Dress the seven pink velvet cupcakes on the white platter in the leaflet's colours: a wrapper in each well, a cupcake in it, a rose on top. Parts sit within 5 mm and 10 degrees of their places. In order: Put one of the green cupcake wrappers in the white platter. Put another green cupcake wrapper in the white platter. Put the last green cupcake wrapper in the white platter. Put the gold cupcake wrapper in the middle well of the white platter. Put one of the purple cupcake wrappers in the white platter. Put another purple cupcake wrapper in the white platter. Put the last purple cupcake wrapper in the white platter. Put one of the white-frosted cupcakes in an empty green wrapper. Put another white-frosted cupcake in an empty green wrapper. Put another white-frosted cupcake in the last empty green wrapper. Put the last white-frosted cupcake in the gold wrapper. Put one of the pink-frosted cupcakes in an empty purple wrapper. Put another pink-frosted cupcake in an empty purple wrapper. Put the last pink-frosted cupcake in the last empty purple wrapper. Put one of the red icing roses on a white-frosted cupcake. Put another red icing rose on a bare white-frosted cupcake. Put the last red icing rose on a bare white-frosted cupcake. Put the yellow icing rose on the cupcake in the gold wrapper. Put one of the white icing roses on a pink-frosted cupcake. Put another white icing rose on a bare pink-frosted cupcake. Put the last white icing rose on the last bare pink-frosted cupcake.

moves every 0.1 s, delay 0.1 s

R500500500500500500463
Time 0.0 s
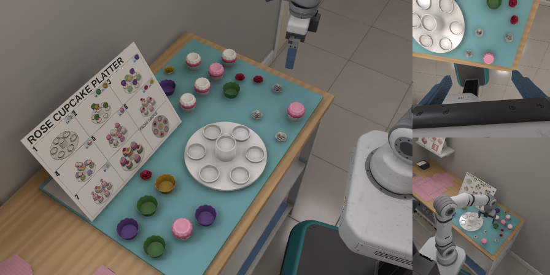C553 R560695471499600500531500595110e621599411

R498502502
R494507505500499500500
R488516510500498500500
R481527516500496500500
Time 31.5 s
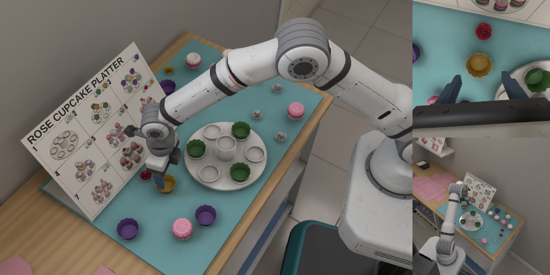C553 R474752410501600500531500595073e548638408

R500500500
hold
R500502501
R500508500
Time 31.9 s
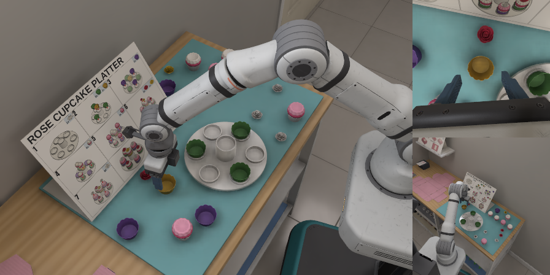C553 R473752410500600500531500595073e548638408

R500515500
R499520499
R499521500
R500519500
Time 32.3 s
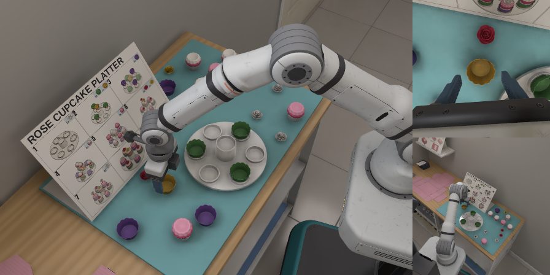C553 R473758410500600500531500595073e545641408

R501515500
R500509500
R500505500
hold
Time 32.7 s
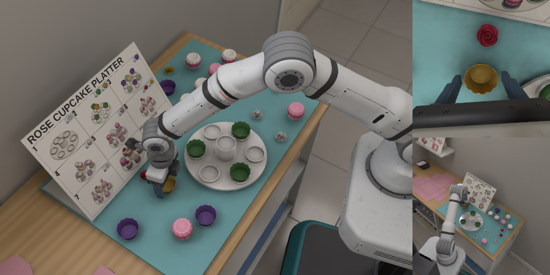C553 R473764410500600500531500595073e543645408

hold
R500500500500500500481
hold
hold
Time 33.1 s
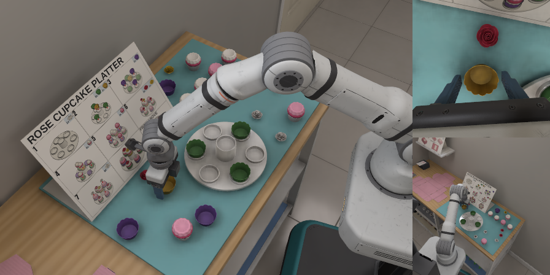C553 R472765410500600500531500595069e543645408

R501499500
hold
hold
R500500500500500500497
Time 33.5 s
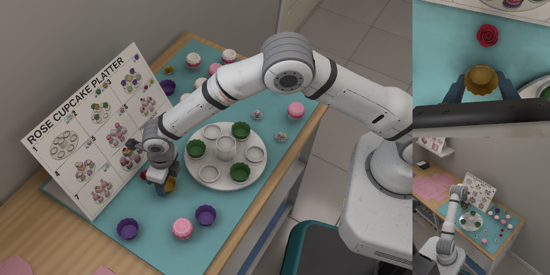C553 R473765410500600500531500595056e543645408

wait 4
R500492500
R502484501
R510477506
R519473513
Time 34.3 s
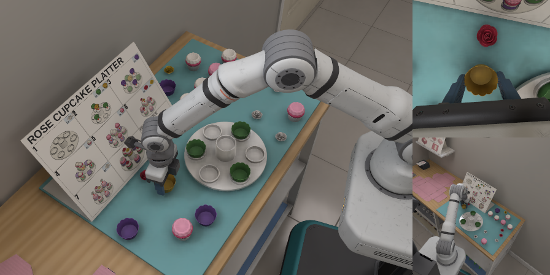C553 R473762410500600500531500595056e544643408

R527468520
R533467524
R536468527
R538471528
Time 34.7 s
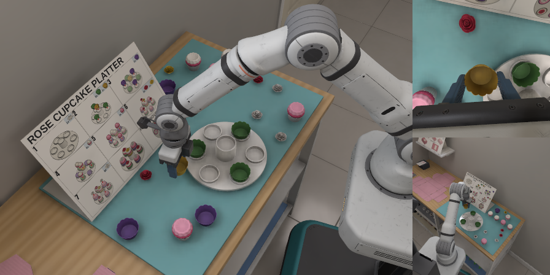C553 R484749418499600500531500595056e555630412

R542478528
R545486527
R546497525500500499500
R544505521
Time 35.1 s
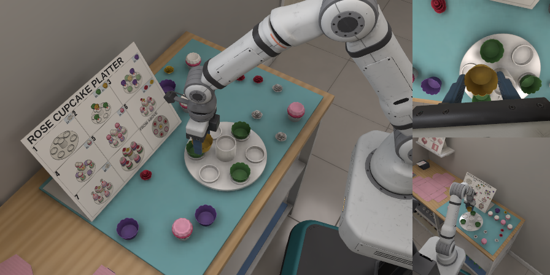C553 R501739430499600500531500595056e569618417

R533508514
R520507508
R509505504
hold
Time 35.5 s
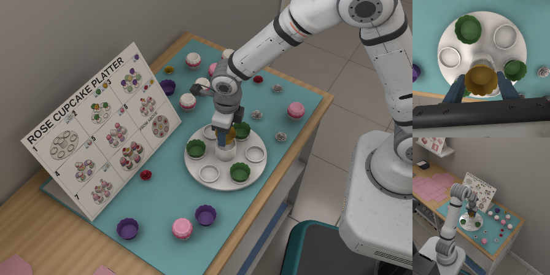C553 R515742437499600500531500595056e575614420

R501500500
hold
R500501500
R499505500
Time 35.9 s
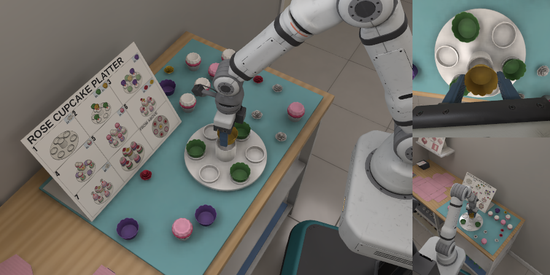C553 R516742437500600500531500595056e576614420

R498510500
R498513500
R499513500
R500510500
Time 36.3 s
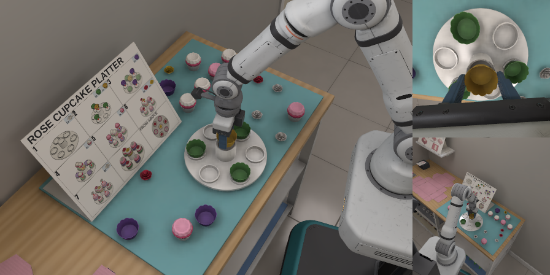C553 R516746437500600500532500595056e573616421

R501507499
R500504500
R500502500499500500517
hold
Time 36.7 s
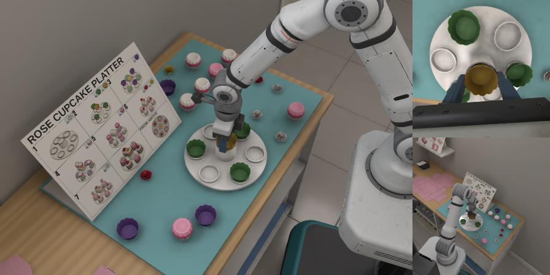C553 R516750437500600500532500595056e571618421

hold
hold
hold
hold
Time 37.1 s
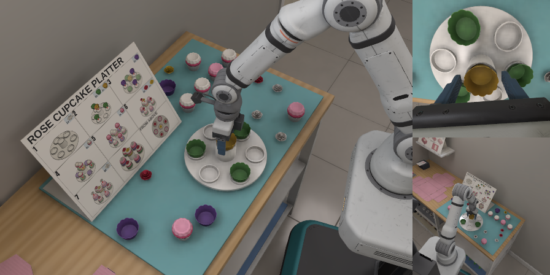C553 R516750437500600500532500595073e570618422

R500493500
R500486499
R499482495500499500500
R497482489500498499500
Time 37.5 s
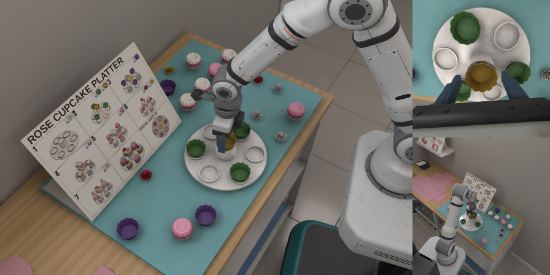C553 R516746437500600499531501595073e572617421

R491483476500496497500
R487486464499493495500
R485491457498491494500
R485496454498489493500
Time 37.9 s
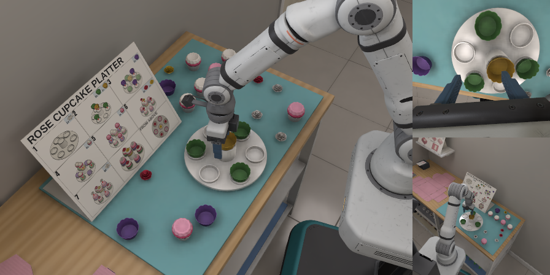C553 R511739425505600499524500597073e574615416

R486503454499488492500
R486509454499487492500
R487514456499487492500
R488517457499488493500
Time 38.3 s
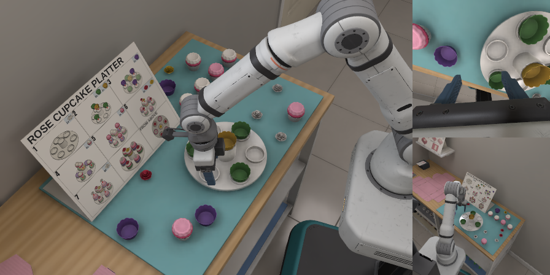C553 R506741405517599500505499600073e565620406

R489519459499490494500
R491519463500492496500
R493515474500495497500
R496510485
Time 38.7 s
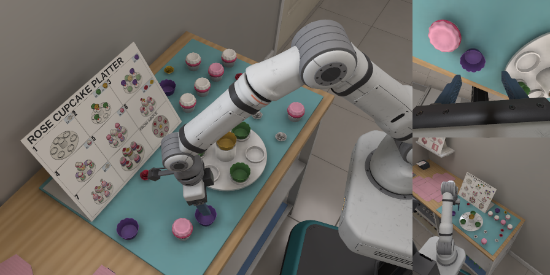C553 R501749388525597503491499600073e556629397

R498505494
hold
hold
hold
hold
